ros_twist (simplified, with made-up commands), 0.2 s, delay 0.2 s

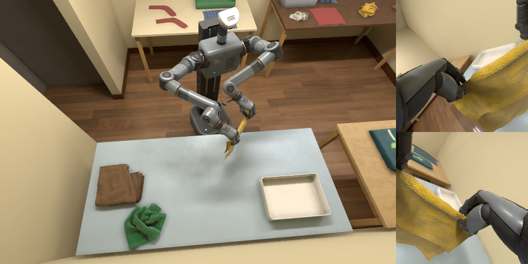R 694 -213 320, 27 20 -94, 76 55 34, 3, tips 17 40 122, 25 59 124, 6 61 124, -13 55 121. L 581 -53 323, 27 20 -94, -75 -56 -33, 2, tips 18 -40 122, 25 -59 124, 6 -59 124, -13 -55 121. Base. Camera 1063 -585 1329, -43 17 -88, 38 93 0

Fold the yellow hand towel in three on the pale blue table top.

right_twist: {linear: {x: -0.039, y: 0.042, z: -0.003}, angular: {x: 0.00, y: -0.03, z: -0.24}}
right_gripper: {position: 0.000}
right_thumb: {thumb_x: 0.000, thumb_y: 0.000, thumb_z: 0.000}
right_index: {index_x: 0.000, index_y: 0.000, index_z: 0.000}
right_middle: {middle_x: 0.000, middle_y: 0.000, middle_z: 0.000}
right_ring: {ring_x: 0.000, ring_y: 0.000, ring_z: 0.000}
left_twist: {linear: {x: 0.006, y: 0.072, z: -0.001}, angular: {x: 0.00, y: -0.04, z: -0.24}}
left_gripper: {position: 0.000}
left_thumb: {thumb_x: 0.000, thumb_y: 0.000, thumb_z: 0.000}
left_index: {index_x: 0.000, index_y: 0.000, index_z: 0.000}
left_middle: {middle_x: 0.000, middle_y: 0.000, middle_z: 0.000}
left_ring: {ring_x: 0.000, ring_y: 0.000, ring_z: 0.000}
cmd_vel: {linear: {x: -0.002, y: 0.000}, angular: {z: 0.00}}
